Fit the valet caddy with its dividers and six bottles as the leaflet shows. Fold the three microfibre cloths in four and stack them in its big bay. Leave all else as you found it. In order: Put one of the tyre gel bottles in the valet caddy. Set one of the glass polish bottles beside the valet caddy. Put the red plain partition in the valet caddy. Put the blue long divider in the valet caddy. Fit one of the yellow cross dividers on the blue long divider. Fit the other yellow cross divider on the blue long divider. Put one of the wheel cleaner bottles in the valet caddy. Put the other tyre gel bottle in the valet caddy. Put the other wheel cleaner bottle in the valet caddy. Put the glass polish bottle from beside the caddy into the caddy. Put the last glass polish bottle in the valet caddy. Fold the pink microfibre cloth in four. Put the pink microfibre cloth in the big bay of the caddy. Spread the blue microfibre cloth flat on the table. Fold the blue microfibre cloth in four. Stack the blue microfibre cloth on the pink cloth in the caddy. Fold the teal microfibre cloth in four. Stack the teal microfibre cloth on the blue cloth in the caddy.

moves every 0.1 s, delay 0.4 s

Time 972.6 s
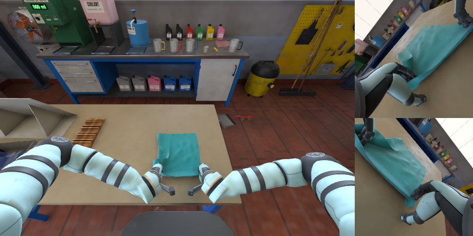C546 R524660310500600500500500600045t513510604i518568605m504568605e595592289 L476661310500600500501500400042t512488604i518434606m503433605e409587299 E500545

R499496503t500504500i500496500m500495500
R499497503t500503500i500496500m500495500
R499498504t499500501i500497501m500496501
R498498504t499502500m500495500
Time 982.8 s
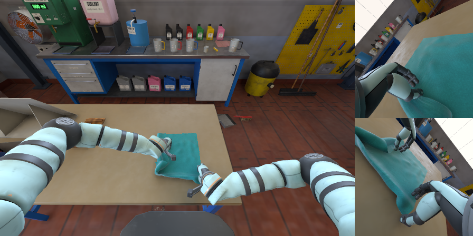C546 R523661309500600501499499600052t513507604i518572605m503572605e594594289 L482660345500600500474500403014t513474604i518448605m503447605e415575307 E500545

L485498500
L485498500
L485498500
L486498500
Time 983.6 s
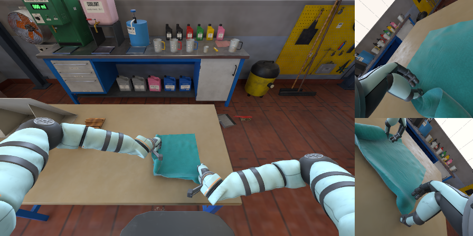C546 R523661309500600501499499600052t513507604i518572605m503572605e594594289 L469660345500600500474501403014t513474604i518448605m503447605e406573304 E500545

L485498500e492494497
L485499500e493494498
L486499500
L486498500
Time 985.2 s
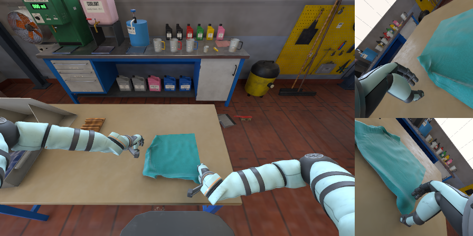C546 R523661309500600501499499600052t513507604i518572605m503572606e594593289 L447653345500600501474501403023t513478604i518443605m503443605e389563296 E500545

L500498499
hold
hold
R500497500 L502498498500499500500t500501500
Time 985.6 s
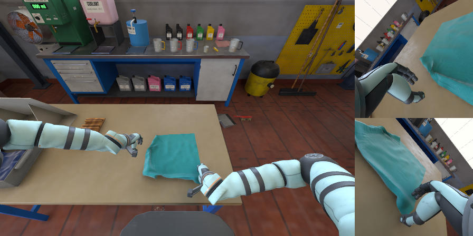C546 R523661309500600501499499600052t513507604i518572605m503572606e594593289 L446650344500600501474501403029t512481604i518439605m503439605e387560295 E500545

R500493501t500501500i500499500m500499500 L503497498500497500500t500502500i500499500m500499500e503498503
R500488502 L504496497500497500500
R500485502 L505496496500497500500t500502500i500498500m500498500
R499484504 L506496496500496500500
R499485507i500499500 L506497496500495500500t500502500i500498500m500498500
R498488510499500500500 L506497496500496500500
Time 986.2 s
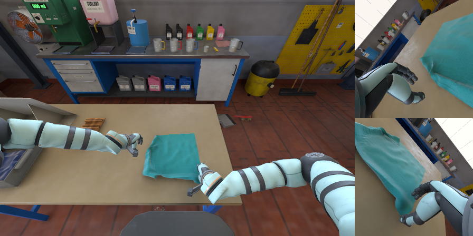C546 R523658310500600500499500600051t513507604i518571605m504571606e595592289 L447649343500600500477500403032t512483604i518439605m503439605e388560295 E500545

R498491512t500502500e497489509 L506496496500496500500t501502500i500498500m500498500
R498492514500499500500t500501500m500499499 L506496496500496500500
R498493514t500501500i500499500 L506497496500496500500t500502500m500498500
R498494515501499500500m500499500 L506498496500496500500i500499500
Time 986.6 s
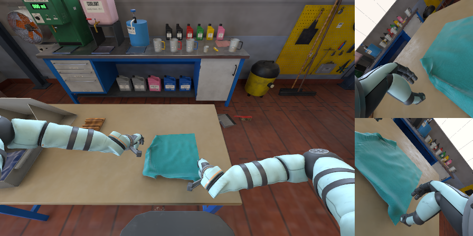C546 R522653312500600500499500600051t513508604i518571605m504571606e595590291 L449649342500600500483500401035t512484604i518437605m503437605e389561296 E500545

R498494514 L506498496500496500500t500502500i500498500
R498494514500499500500t499501500i500499500m500499500 L506498496500496501500
R498495514m500499500 L506498496500496501500m500499500
R498496515500499500500 L506498496500496500500t500501500
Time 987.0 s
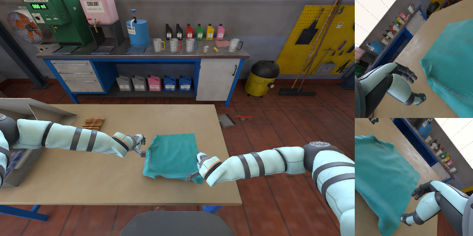C546 R521650319500600499498501600049t513509604i518570605m504570605e594586294 L452648340500600500489500401039t513486604i518435605m503435606e390562297 E500545

R498497515e496492507 L506499496500497500500t500501500i500499500m500499500
R499499515 L506500495500497500500m500499500
R499500515501499500500 L506500495500496500500t500502500i500499500m500499500
R498500515 L506499496500497500500
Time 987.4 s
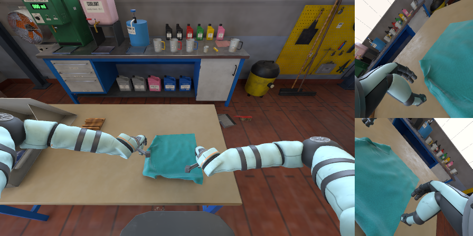C546 R520649326500600499497501600047t513509604i518569605m504569605e593584296 L454648339500600500495500400041t513487604i518434605m503434606e392563298 E500545

R498500515 L506499496500497500500i500499500m500499500
R499499513 L505500496500497500500
R499499511500499500500 L505500497500498500500i500499500m500499500
R499500509 L504499497500498500500
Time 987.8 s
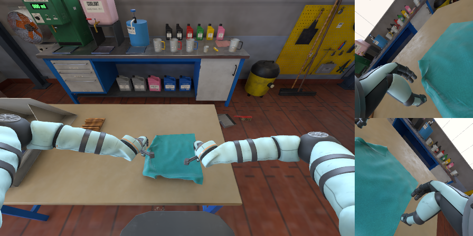C546 R519649334500600500495500600047t512509604i518569605m504569605e591581299 L457648337500600500501500400044t513489604i518433605m503433606e395566299 E500545

R499499506 L503499497
L501499498500499500500
L500498499
R500499499
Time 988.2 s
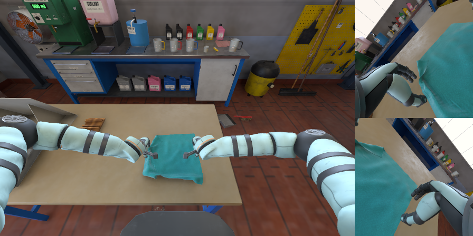C546 R519649339500600499495501600047t512509604i518569605m504569605e589580300 L459649336500600499504499400045t513490604i518432605m503432606e396567300 E500545

hold
hold
R501501499 L500501499501500500500
R501503499 L500504499
